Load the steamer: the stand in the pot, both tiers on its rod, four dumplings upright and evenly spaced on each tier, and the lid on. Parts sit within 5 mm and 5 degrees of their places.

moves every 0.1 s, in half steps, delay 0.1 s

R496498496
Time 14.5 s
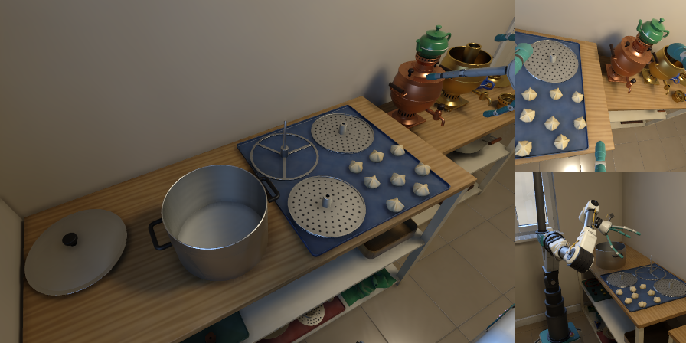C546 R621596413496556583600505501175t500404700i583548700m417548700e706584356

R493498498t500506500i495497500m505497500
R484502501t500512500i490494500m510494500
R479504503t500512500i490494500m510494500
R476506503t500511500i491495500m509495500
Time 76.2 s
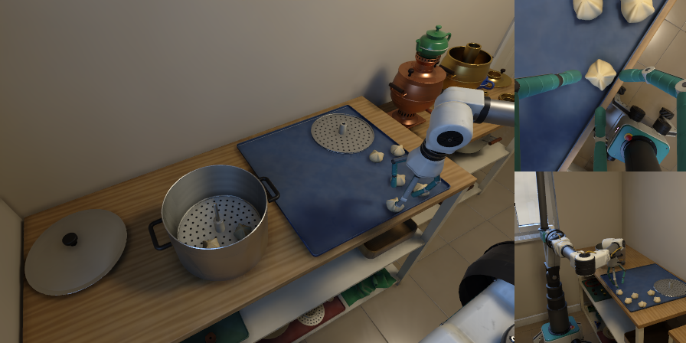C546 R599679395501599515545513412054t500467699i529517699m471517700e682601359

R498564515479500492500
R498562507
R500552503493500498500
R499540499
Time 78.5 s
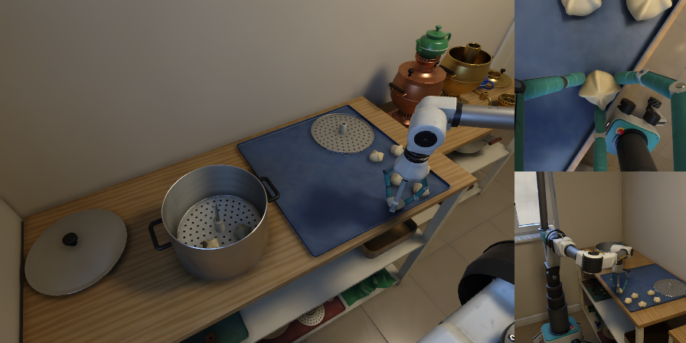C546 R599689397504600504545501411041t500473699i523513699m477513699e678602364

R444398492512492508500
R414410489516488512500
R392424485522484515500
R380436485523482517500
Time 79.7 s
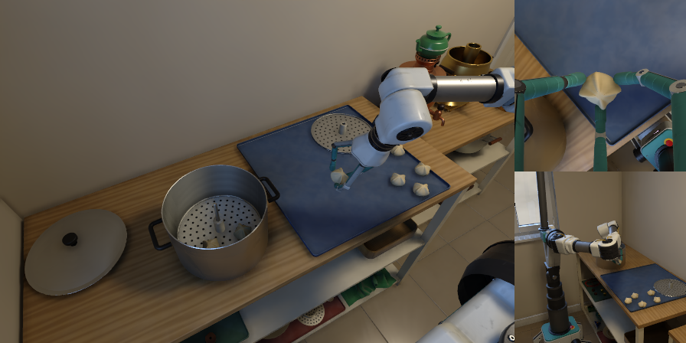C546 R548656394476591535560542432040t500473699i522513699m477513699e654593384

R370450486522480515500e409414528
R370452488518480511500e398422525
R367460488510482502500e383448529
R363468492503482494500m504496499e367462526
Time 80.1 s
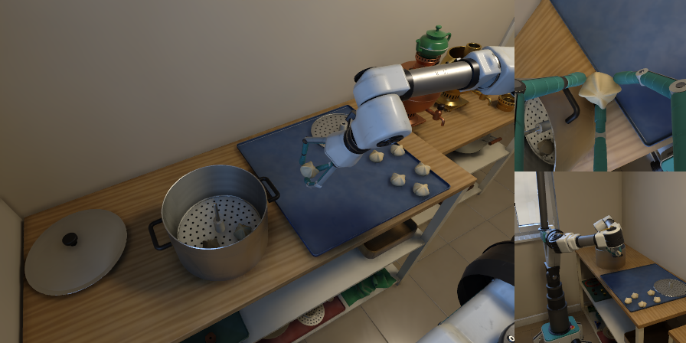C546 R527648393465584542563554444040t500473699i523512699m478513699e638581390

R359474491496482484500e353468523
R357480492490482477500e342472514
R362488494483484469500e335484507
R369492495479484465500e333490495
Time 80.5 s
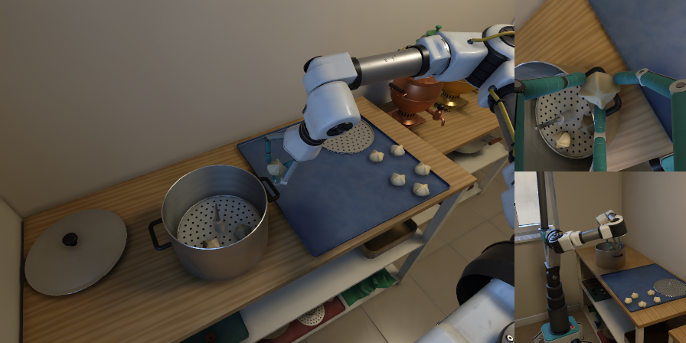C546 R505645392470588536573546449040t500473699i523512699m477512699e614575394

R373498494476486462500e331504487
R379500494476486462500e334508475
R384502495476488462500e332516464
R393502495479490465500t500505498m506498499
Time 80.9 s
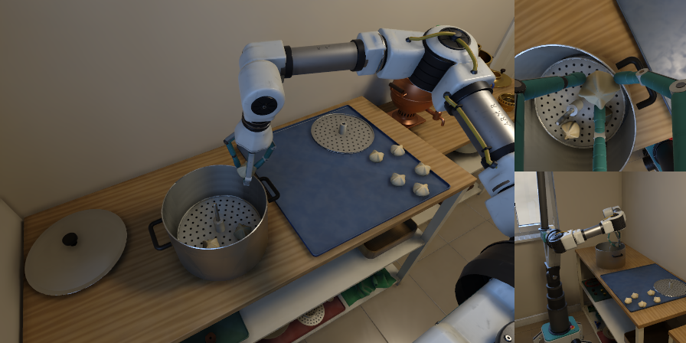C546 R484646391490597521585519451040t500473699i523513699m477512699e579574391

R413500493483492472500
R435502494488494478500
R461500495494496487500
hold
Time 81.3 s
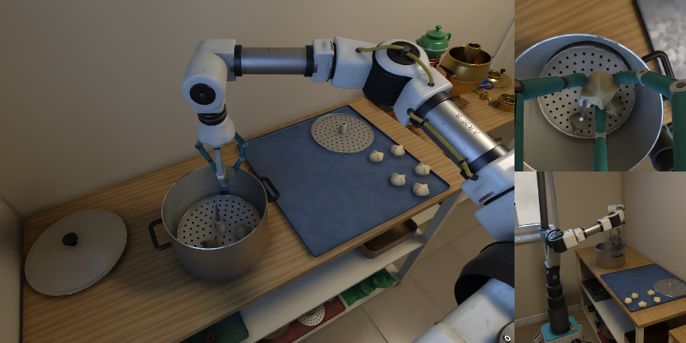C546 R474646390502599512588504453040t500474698i523513699m477514699e563576385

hold
hold
hold
hold
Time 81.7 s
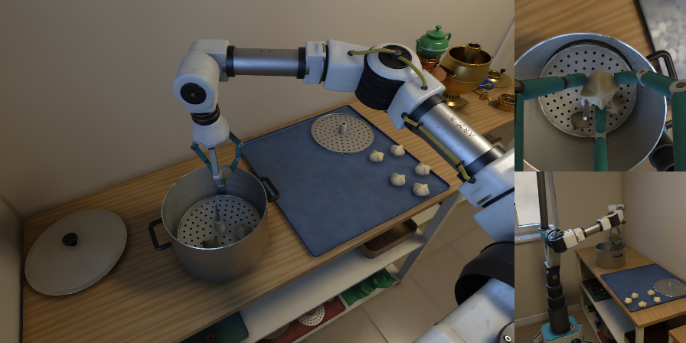C546 R472647390504599512589502454040t500474698i523513699m477514699e559577383

R499522499
R499548499t500503500i494497499
R500586497
R500612497
R499628496
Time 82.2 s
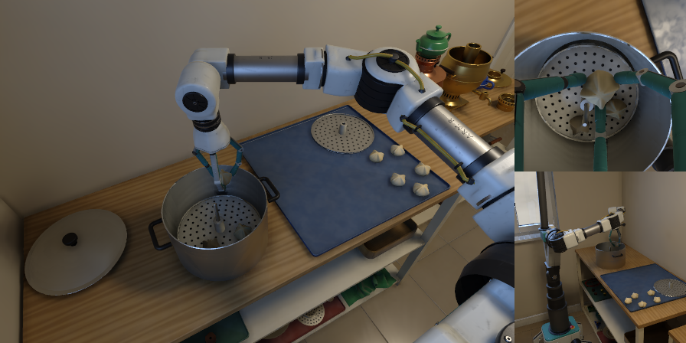C546 R472653390504599512589502454039t500474699i523512699m477513699e559580384

R499628496
R500608497
R500584497
R502560496
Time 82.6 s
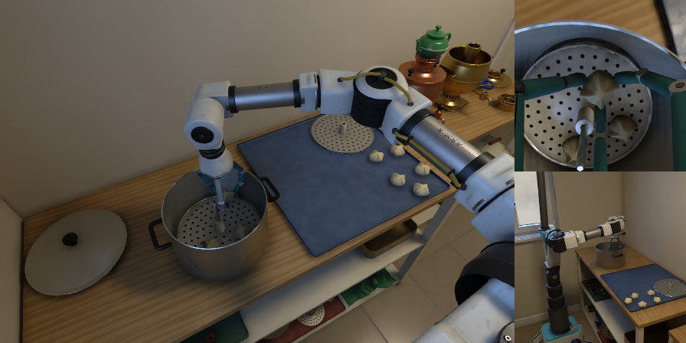C546 R472673390504599512589502454039t500474699i523512699m477513699e558590385

R499546496t500503499i495499499m504497499
R500528497t500501500i498500500m501499500
Rt500499500i501500500m500501500
Rt500498500m499501500
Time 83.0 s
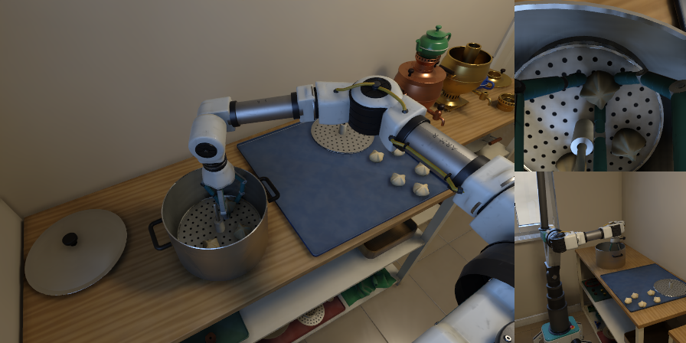C546 R472682390504599512589502454041t500474699i523513700m476513700e557595385

Rt500498500i502500500m499501500
Rt500498500i502501500m498501500
Rt500497500i503502500m497502500
Ri503502500
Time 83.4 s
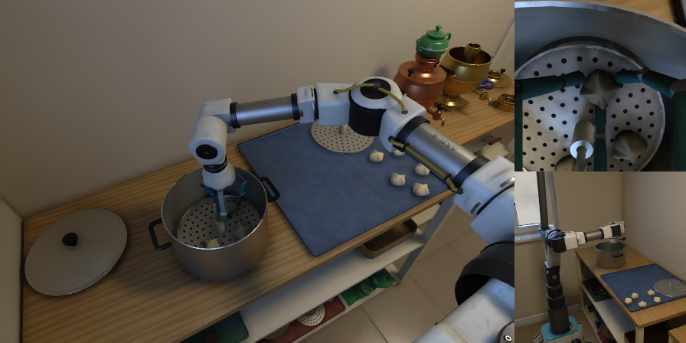C546 R472682390504599512589502454045t500471699i525513699m475515700e557595385

Rm498501500
Rt500499501i501501500
hold
Rt500499500
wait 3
R499474496
R499448496
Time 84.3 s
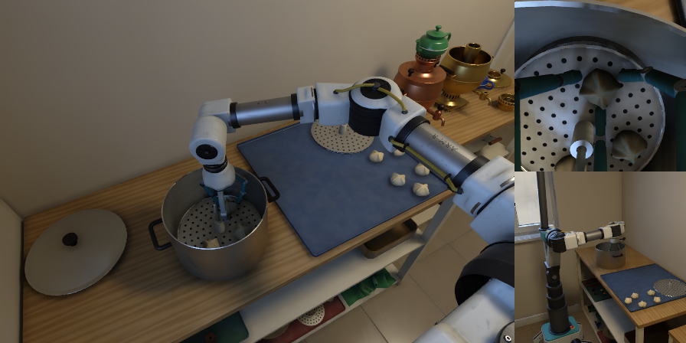C546 R472682390504599512589502454052t500468699i528516700m472516700e557595385

R499412496
R500386497
R501368499
R504362499t500499500i501501500m498501500
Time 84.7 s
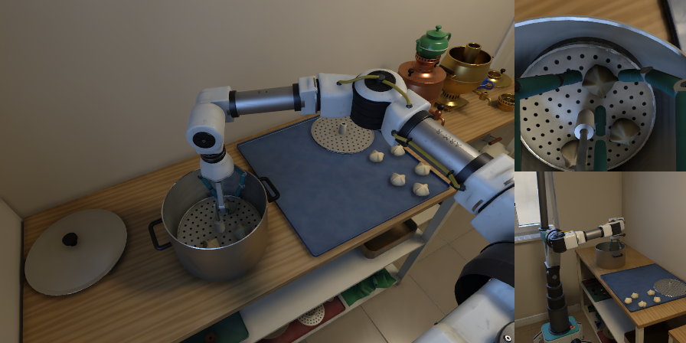C546 R472672390504599512589502454052t500467699i528516700m472516700e558590385

R523366501506496503500
R549380504512494508500t500499500i501501500
R586414511522488515500
R617448515530486518500e654448541
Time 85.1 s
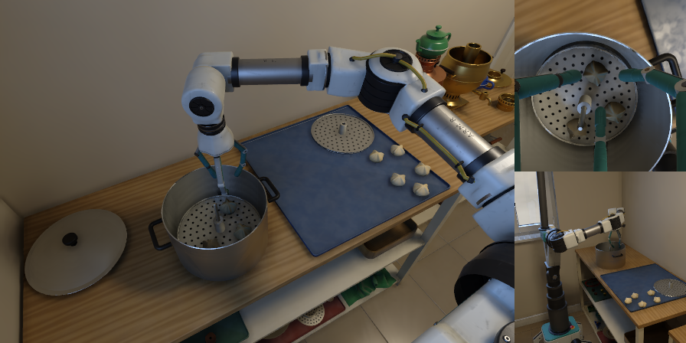C546 R475651391502599514589505455054t500467699i529516700m471517700e563579386

R635476518533484521500e674462539
R644492518536484521500
R645500517536482521500
R645504517536482521500
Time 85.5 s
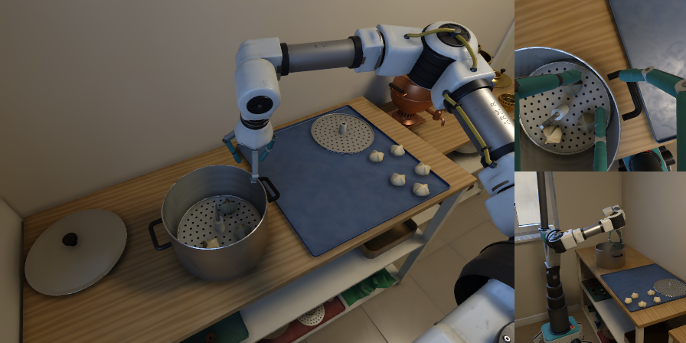C546 R494644395489594531591522465055t500466699i529517700m471517700e589571392

R642506516533482519500
R642510519529484514500
R639516519525484510500e682532474
R639520522521484505500
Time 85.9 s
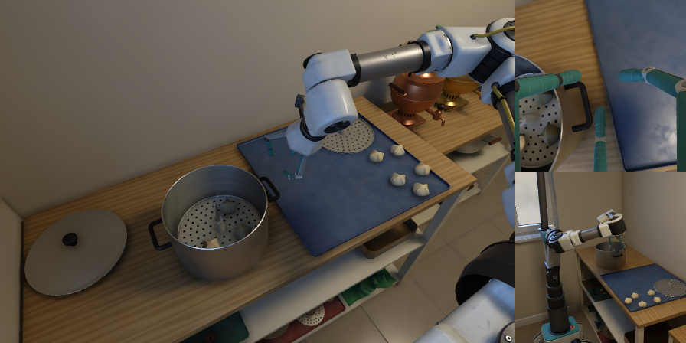C546 R516645400475585547590538480055t500466699i529517700m471517700e618573393

R638524521517486501500
R636530522514486495500
R633534525509488489500
R631540524505490485500
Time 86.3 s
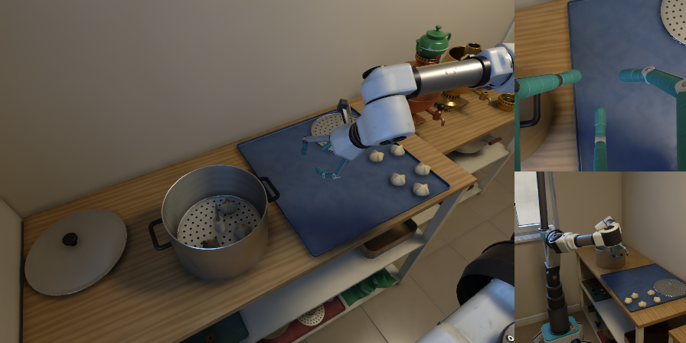C546 R538648405469579553590542491055t500466699i529517700m471517700e646580386

R628544524501490480500
R625546524498492474500
R623548526496492471500
R623550526494492470500
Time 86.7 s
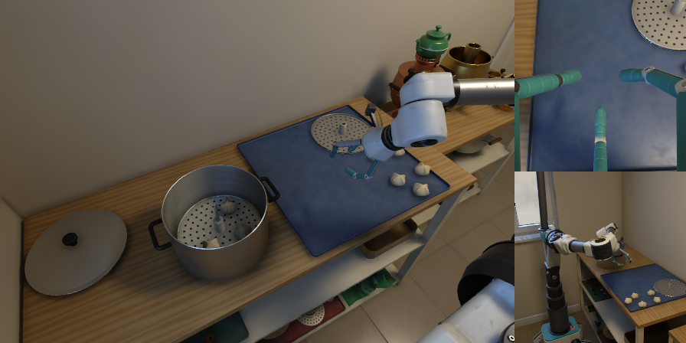C546 R559655409473581553594533498055t500466699i529517700m471517700e667590374

R623552526494492470500
R623552526494492470500
R623552526494494470500
R622552527494494470500
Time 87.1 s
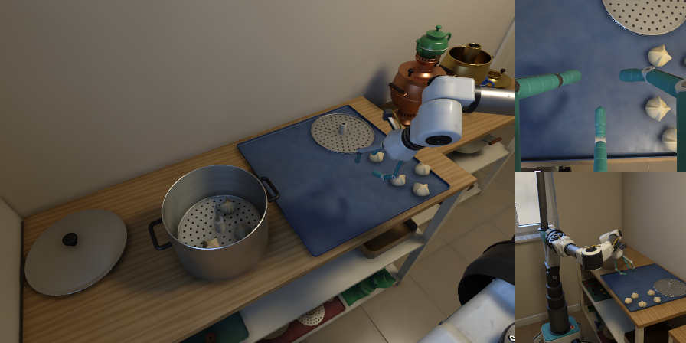C546 R579664414484586549598518501055t500466699i529517700m471517700e678597363

R621552525493494471500
R614548524494494473500e537530442
R595540519495494477500e528524453
R572530513497496481500e519518464
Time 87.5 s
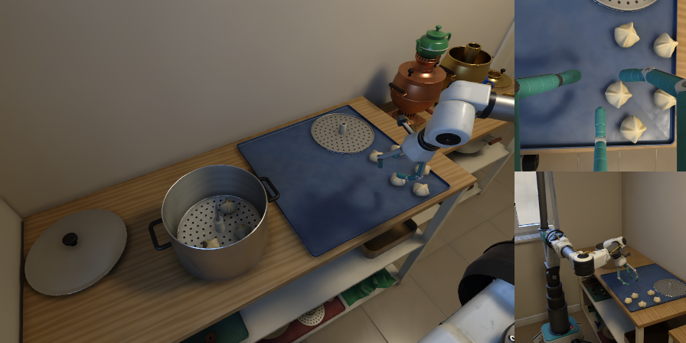C546 R600673418496589545600502505055t500466699i529517700m471517700e685602354

R542516508e512512478
Re506508489
R507500499
hold
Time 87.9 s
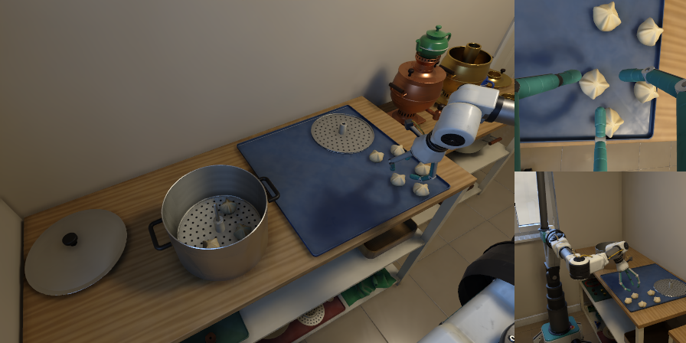C546 R609677420502590544600495507055t500466699i529517700m471517700e688604350

hold
hold
R499502501492500500500
R500506506483498502500
R499514511469498504500
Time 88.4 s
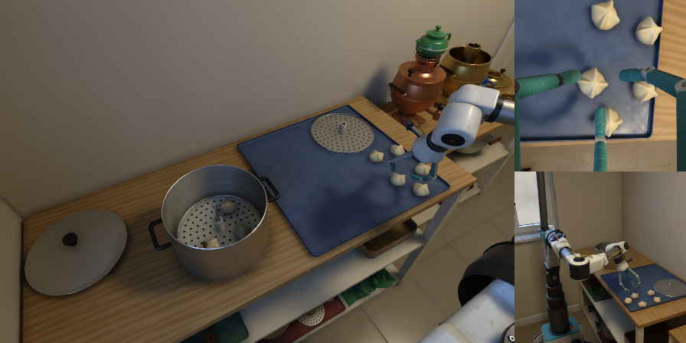C546 R610677420502590543600495506055t500466699i529517700m471517700e688604350

R501522516460498507500
R502528517454500509500
R501536518454500509500
R501546516459500508500
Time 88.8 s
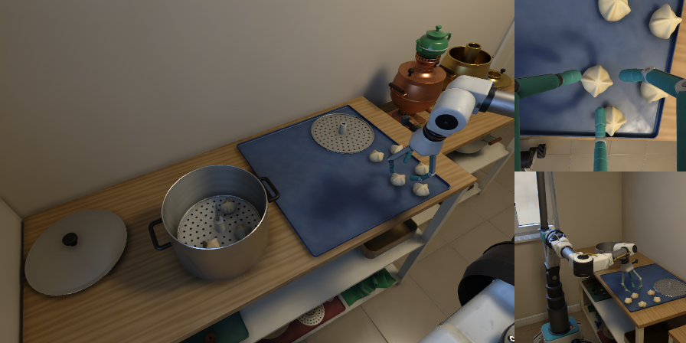C546 R610681421499597525600499508055t500466699i529517700m471517700e685602355

R499554511467498506500
R500554506480498505500
R500546500
R500530497
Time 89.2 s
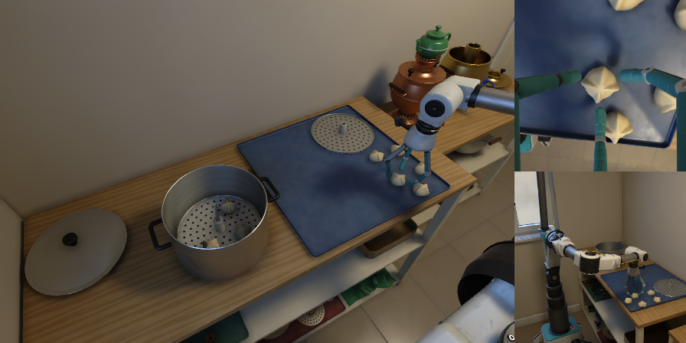C546 R610690422496600505600504508055t500466699i529517700m471517700e680601362

hold
hold
hold
hold
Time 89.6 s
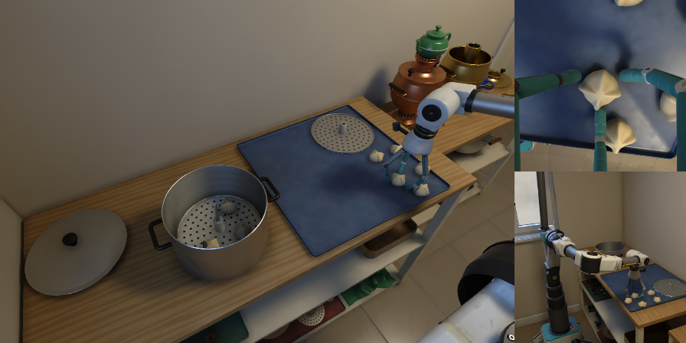C546 R610694422495600503600505508055t500466699i529517700m471517700e679601362

Rt500502500i497499500m503498500
Rt500505500i496498500m505497500
Ri496497500
Rt500504500i496497500m505497500
Rt500504500i496497500m505497500
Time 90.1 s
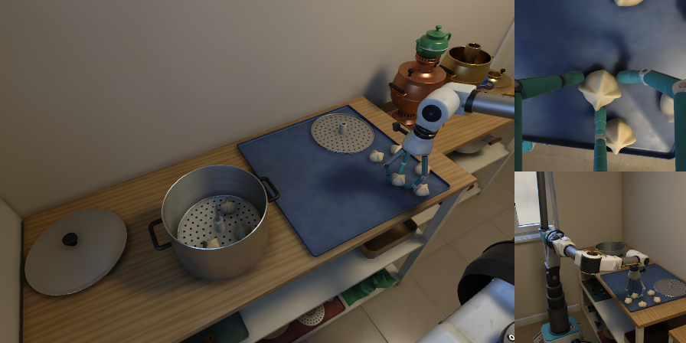C546 R610694422495600504600505508046t500471699i526515700m475515700e679601362

Rt500505500i499500500m501499500
Rt500503499i495498498m505497498
Rt500504498i492496497m508495497
R499492499i492495498
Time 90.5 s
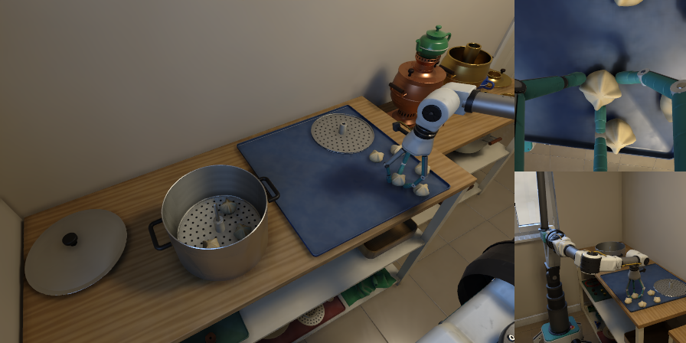C546 R610694422495600504600505508042t500473699i524514699m476514700e679601362

R499472499i494496499m507496498
R497446497
R486416494501500501500
R469396487506500503500
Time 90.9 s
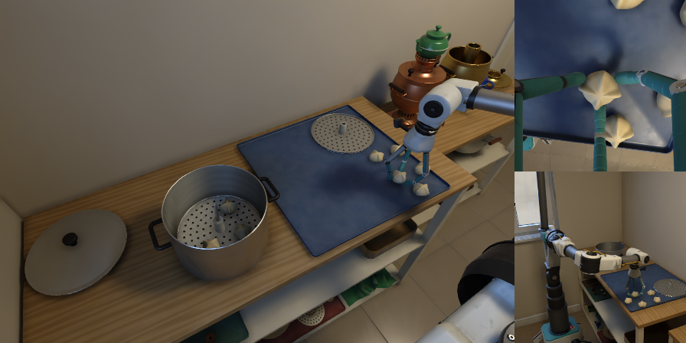C546 R609689422495600504600505508041t500473699i523513699m477513699e679601362

R436398477510496508500
R408414467515494511500e494484511
R387432459518492514500e485480519
R375442457521492514500e480478526
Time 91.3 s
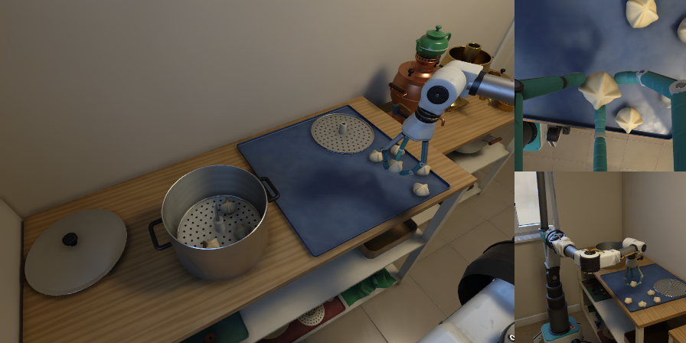C546 R599674420491599509599508511040t500473699i523513699m477513699e679599362

R373448456522494515500e473478530
R370450456520492517500e467474532
R370450456520492517500e462470535
R370450456520492517500
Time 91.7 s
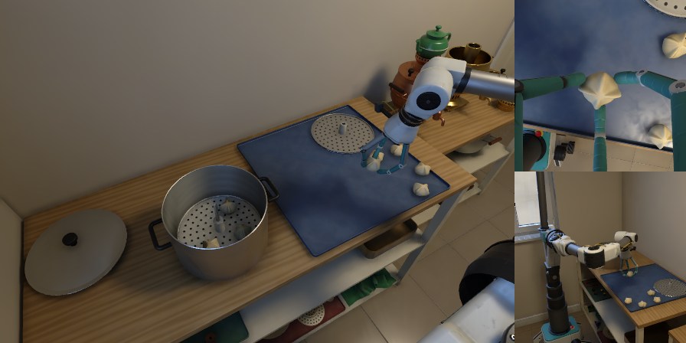C546 R579666414482596520598515516040t500473698i523513699m478513699e675595367

R370452456520492517500
R370452456520492517500
R371452453520492517500
R369452454522492518500e424458547
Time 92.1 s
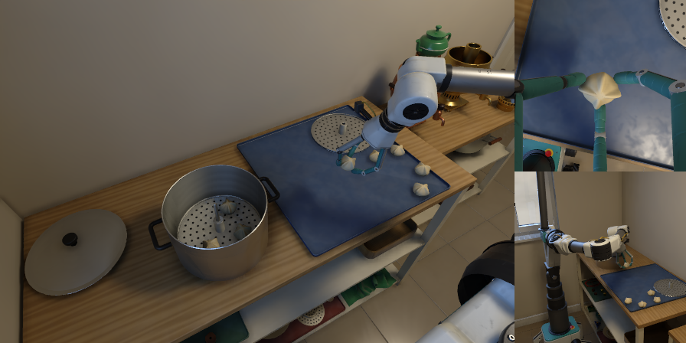C546 R557659408473592530595521522040t500473698i523513699m478513699e666589375

R369452454522492518500e417452546
R369452457520492517500e409452545
R369454454518492514500e395452545
R368458456515492511500t500504500i495496498m506498499e383450541
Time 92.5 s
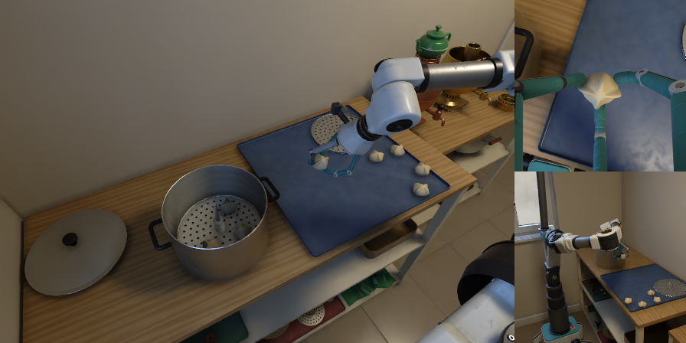C546 R536651403464585539592526529039t500473698i523513699m478513699e651581383

R365464458510492508500e374452537
R362470458504492502500
R360478460496492496500
R357484459491492490500
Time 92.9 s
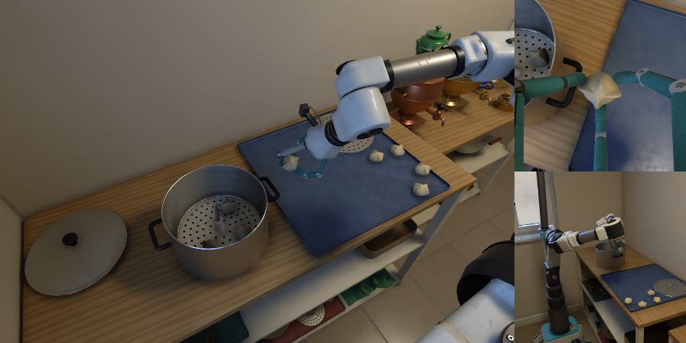C546 R514645397460582542590527534039t500473699i523512699m478513699e630573390

R357488459484492485500m505496499
R356494461480492481500e344494504
R356496461475492479500e340502494
R355500462474492478500e337510484
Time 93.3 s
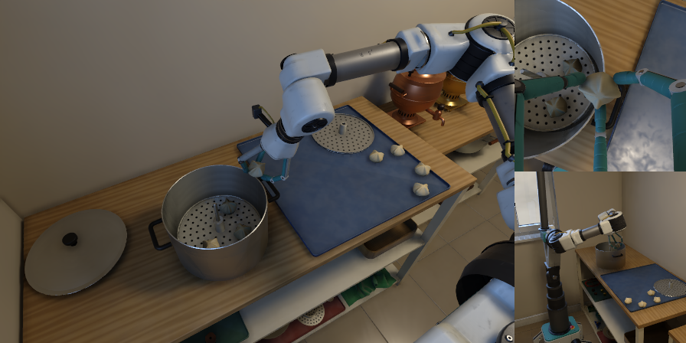C546 R492644390466588532591522535039t500473699i523512699m478513699e604569392

R355500462473492476500
R355502462473492476500
R359502464473492476500
R366502465475492479500
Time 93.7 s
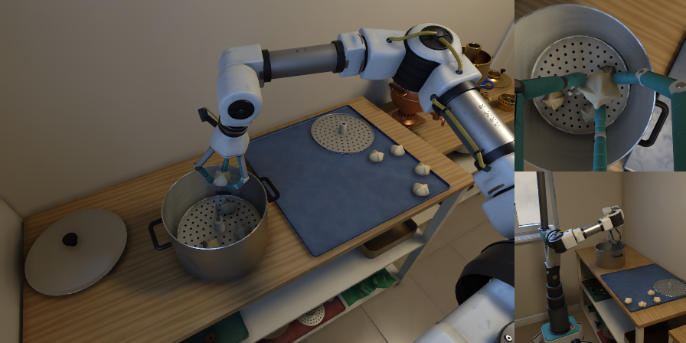C546 R470645384478596517592514536039t500473699i523512699m478513699e576571389

R387502471480494483500
R413500476484496488500
R448498485t500505499i495497499m504496498
hold
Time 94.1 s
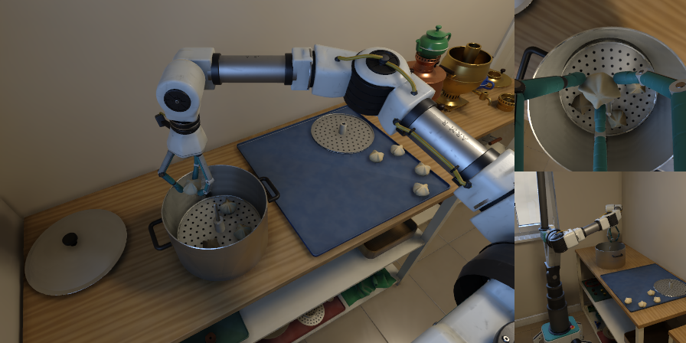C546 R453646379488599505592509538039t500473699i523512699m478513699e553577379

hold
hold
hold
R499498499
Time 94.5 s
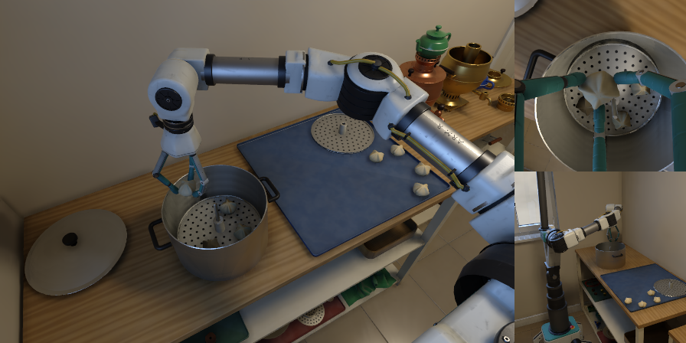C546 R451646379488599504592509538040t500473699i523512699m477512699e549578377

R499502499i495496499m506497499
R500522497
R500550497
R501586499
R501614499
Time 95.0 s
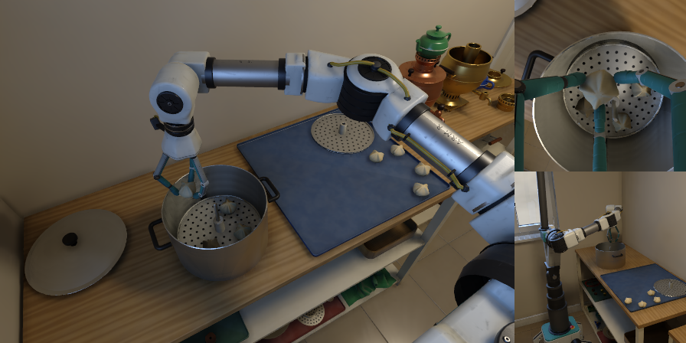C546 R451649379488599504592509538040t500473699i523512699m477512699e549580378

R501628499
R500628497
R500608497
R502586496
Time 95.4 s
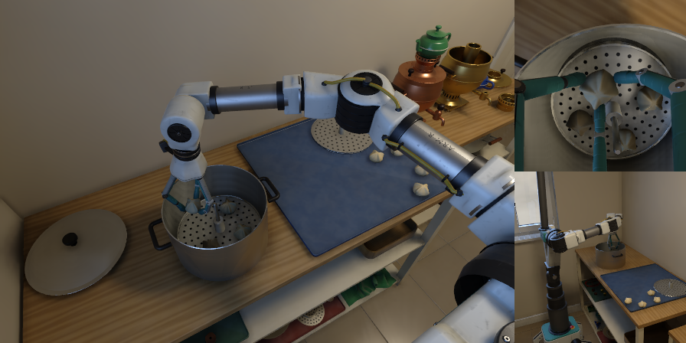C546 R451668379488599504592509538040t500473699i523512699m477512699e549589379

R502562496
R502546496t500503499i496498499m505498499
R500528497t500501500i499499500m502499500
Rt500499500i501500500m499500500
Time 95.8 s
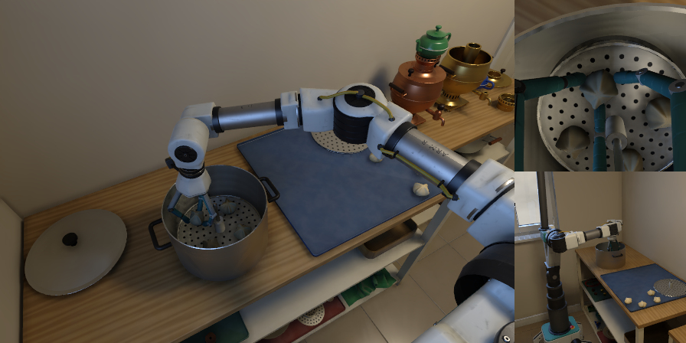C546 R451680379488599504592509538039t500474699i523512699m478512699e548596380

Rt500498500i501501500m499500500
Rt500498500i502501500m498501500
Rt500498500i502501500m498501500
Rt500497500i503502500m497502500
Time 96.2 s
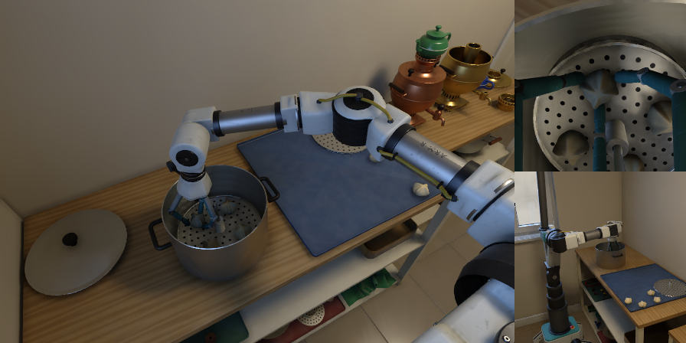C546 R451682379488599504592509538043t500471699i525513700m476513700e548597380

Rm497502500
Ri502502500
Rt500499500m499501500
Ri500501500
hold
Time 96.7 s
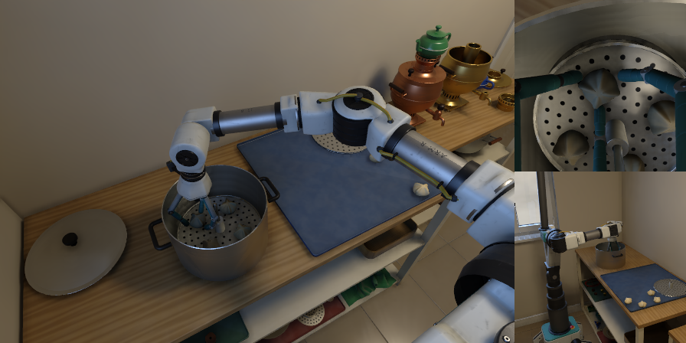C546 R451682379488599504592509538051t500468699i528516700m472516700e548597380

hold
R500472497
R500444497
R499406496
R499380496
R500362497
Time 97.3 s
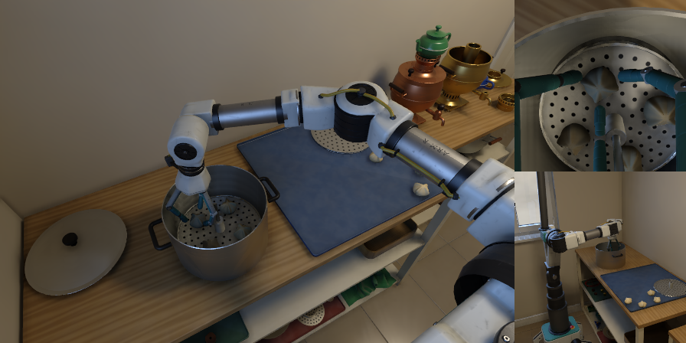C546 R452676379488599504592510538051t500468699i528516700m472516700e549593380

R506356500t500502500i497499500m502499500e505426490
R525366515507502505500t500503500i495498499m505498499e531424504
R549384533514504509500t500505499i492496498m508496498e568428524
R578420556520506517500t500501500i499499500m502499500e606438545
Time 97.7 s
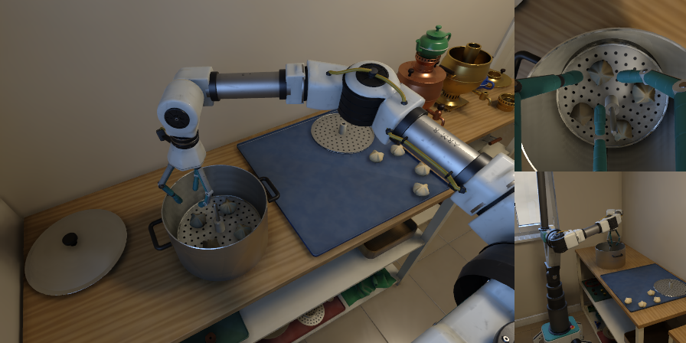C546 R453652380487599506592510538045t500470699i524514699m476514699e554579380

R600454571526508520500i503501501m497501501
R612482582529510523500m496502501
R618494585530510524500
R619498583530510524500
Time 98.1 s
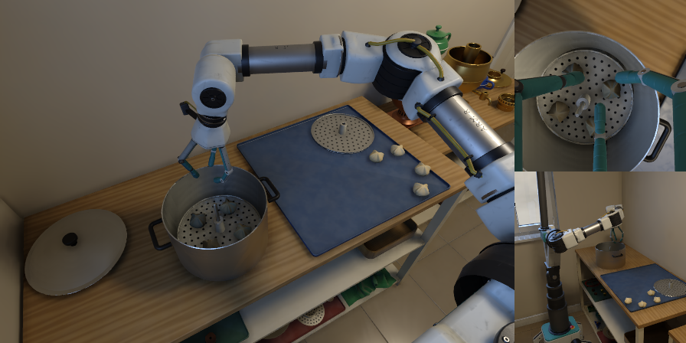C546 R465644391478596518592514536045t500471699i525514699m475514699e570572387

R619500583530510524500
R618502585529512523500
R615506585529512520500e644508512
R615508585526512517500e637514505
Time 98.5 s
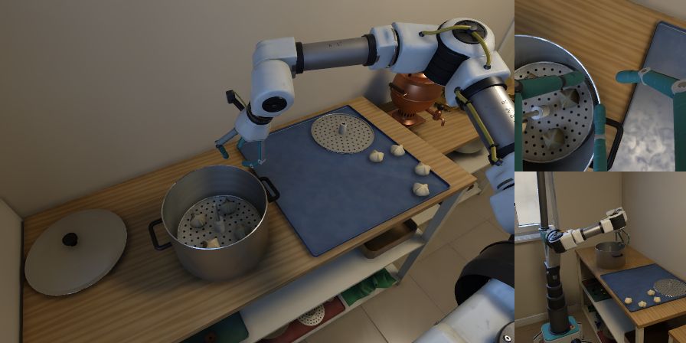C546 R486644409466586537592522533046t500471699i526514699m475514699e601571393

R614512586523512514500e632518499
R614516586518512511500e625526494
R613520589515512508500e618530490
R611524589511512503500e610532487
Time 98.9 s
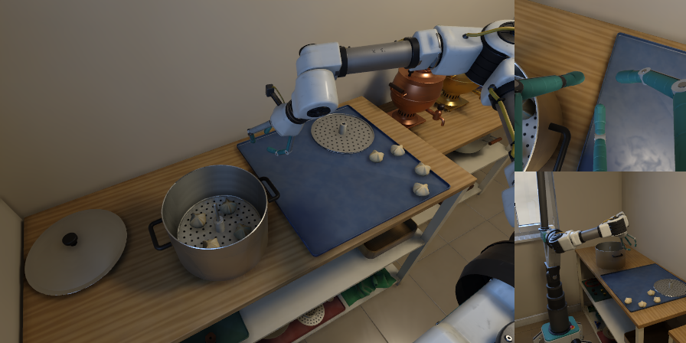C546 R502645422462579548592526530046t500471699i526514699m475514699e617573393

R611526589507512499500e597534485
R609530587502512496500e587534483
R608534589499512493500e579534482
R606538590496512490500e566530483
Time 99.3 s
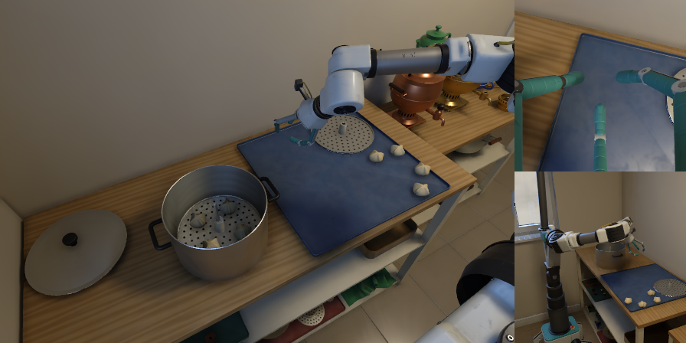C546 R520649437464576554593525526046t500471699i526514699m475514699e633578391

R606538590495512488500e552526485
R606540590494512487500
R606540590492512488500
R606540590492512488500
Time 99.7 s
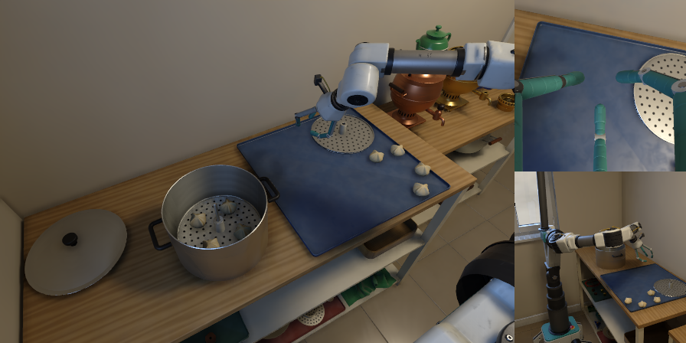C546 R537656452472579554596521519046t500471699i526514699m475514699e642582388

R605540588492514488500
R605540588494514487500
R603540590494512487500e507520499
R602538588494512487500e498516504
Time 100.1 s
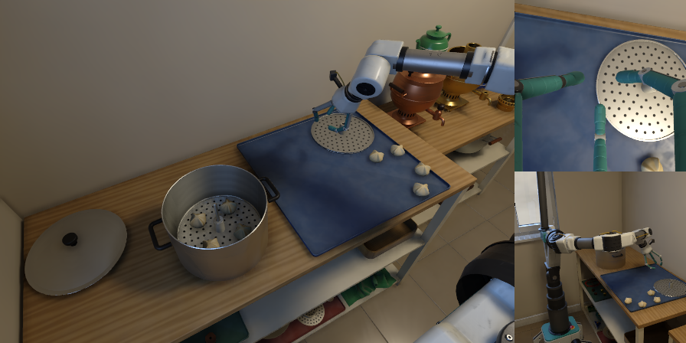C546 R555663466481583552598515511046t500471699i526514699m475514699e646587387

R598536584494512487500
R583530568493510490500
R563524551496508493500
R538512530
